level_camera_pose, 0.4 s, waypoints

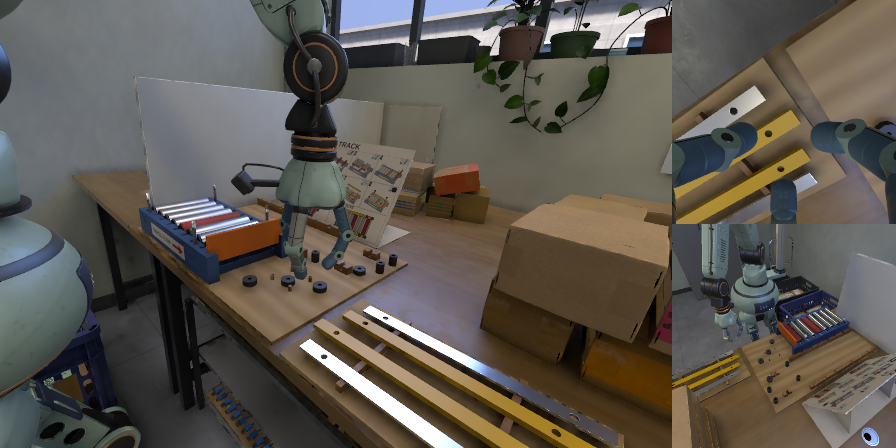R -28 209 410, -1 100 -1, 28 1 96, 40, tips 0 -28 147, 24 14 147, -24 14 147. Base. Camera 1108, 2 34 94, 100 -6 0
R493552353499600499528501596040t500500500i500500500m500500500 B500500500

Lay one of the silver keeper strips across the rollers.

R500562342499600499559501581039
